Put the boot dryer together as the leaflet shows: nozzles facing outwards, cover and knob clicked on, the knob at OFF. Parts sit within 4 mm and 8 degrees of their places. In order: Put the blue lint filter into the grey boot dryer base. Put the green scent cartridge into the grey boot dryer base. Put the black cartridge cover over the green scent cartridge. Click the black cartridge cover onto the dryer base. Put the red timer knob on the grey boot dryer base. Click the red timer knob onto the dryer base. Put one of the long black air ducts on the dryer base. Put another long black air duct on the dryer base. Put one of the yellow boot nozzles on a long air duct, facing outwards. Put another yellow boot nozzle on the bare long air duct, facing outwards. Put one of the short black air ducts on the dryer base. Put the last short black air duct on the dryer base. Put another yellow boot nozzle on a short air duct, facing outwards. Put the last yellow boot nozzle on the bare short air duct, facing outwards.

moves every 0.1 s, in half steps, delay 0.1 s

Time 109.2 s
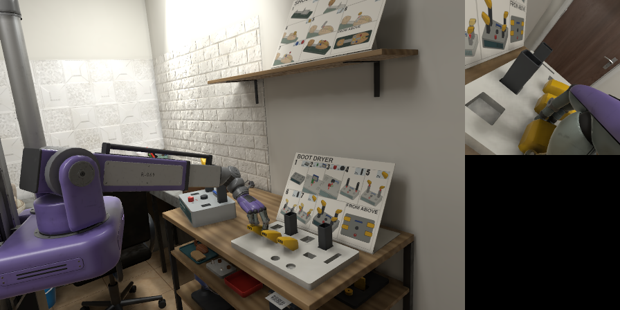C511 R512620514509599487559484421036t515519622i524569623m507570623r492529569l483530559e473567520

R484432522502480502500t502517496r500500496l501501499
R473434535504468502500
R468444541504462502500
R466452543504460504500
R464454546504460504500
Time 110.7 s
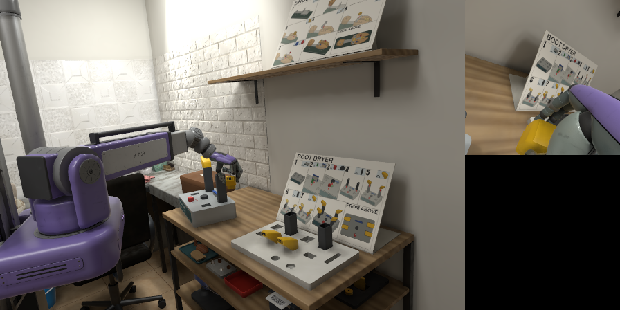C511 R487579554512599502599488502035t515519622i524569623m507570623r492529565l483531557e442531526

R461446576500460496500
R461452576500462496500
R468472563502468496500
R476498544502478498500
R488514523502488498500
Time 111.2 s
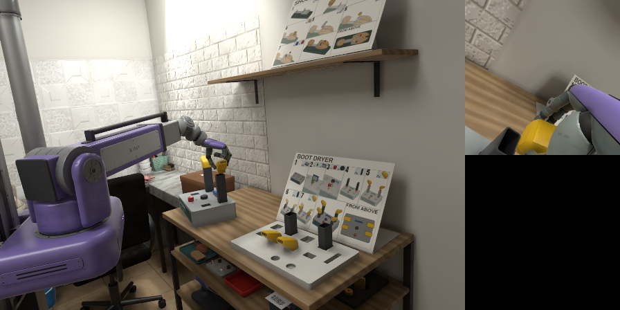C511 R477568572514599505593485533035t515519622i524569623m507570623r492529565l483531557e437525533

R497510508
R500502500500498500500
hold
hold
R502500498500500502500
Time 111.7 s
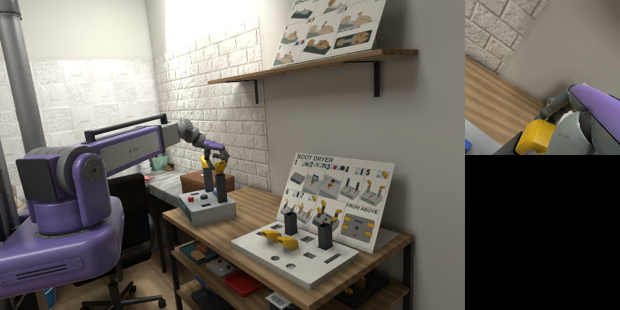C511 R476571575515599506592484537035t515519622i524569623m507570623r492529565l483531557e437526534

R502504498498502504500
R502510498496502502500
R502512498
R500508498
hold
